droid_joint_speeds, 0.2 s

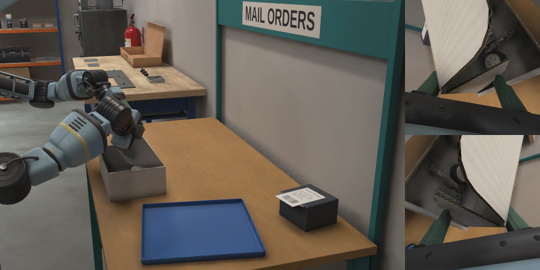R joints 79 33 -41 87 -97 69 -112, 626 -125 978, 30 71 -64, 41 51 76, 80. L joints 83 36 -52 99 -109 60 -86, 606 88 978, 42 -64 -64, -51 42 -75, 80. Torso joints 424. Base. Camera 531 -1481 1421, 21 93 -30, 98 -22 -1

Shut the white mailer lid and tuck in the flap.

[-0.19, 0.15, -0.02, 0.29, -0.03, -0.12, -0.46, 0.27, -0.11, 0.12, -0.11, 0.26, -0.15, -0.11, -0.39, 0.27, 0.000, 0.000, 0.000, 0.00]
